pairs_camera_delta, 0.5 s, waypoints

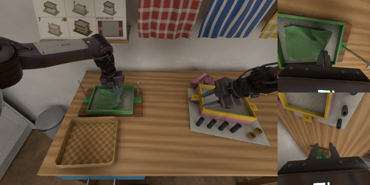R 297 36 546, -42 35 84, 0 92 -39, 36. L -115 -5 678, 18 67 72, 98 -12 -13, 2. Base. Head 0 47. Camera 595, 0 -68 -73

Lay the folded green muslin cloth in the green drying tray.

R: position x=+0 y=+0 z=+0 rotation rx=+0.1 ry=+0.0 rz=+0.0 | L: position x=+23 y=+22 z=+24 rotation rx=+0.3 ry=+1.8 rz=-1.6 grip=-2 | base forward=+0 left=+0 turn_left=+0.0
